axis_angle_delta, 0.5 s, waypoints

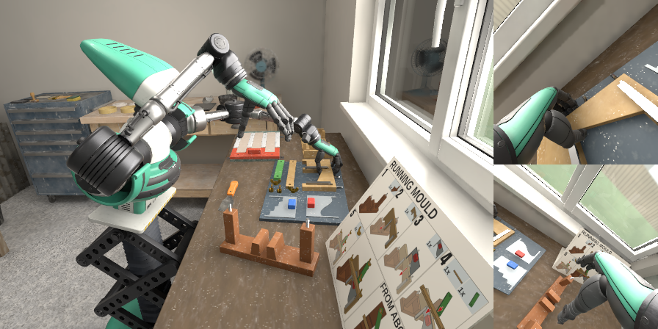R 473 -151 1178, 0 0 -100, 100 0 0, 96, tips 15 -12 123, 21 106 124, 4 106 125, -13 107 122, -28 104 102. L 657 284 877, 1 0 -100, -100 0 -1, 35, tips 15 -20 124, 20 -69 125, 4 -69 125, -13 -69 122, -28 -66 109. Base. Camera 583 -863 1413, -20 89 -40, 98 19 -6

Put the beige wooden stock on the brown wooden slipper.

right position: 0.0 0.0 0.0
left position: 0.1 0.0 5.4; rotation: 0.07 -0.58 0.81 0.1; gripper: 2.0; thumb: 0.2 -3.7 -1.2; index: 0.0 2.2 -0.7; middle: 0.0 1.1 -0.3; ring: 0.1 0.5 -0.1; little: 0.0 0.1 0.0
base: 0.0 0.0 0.0
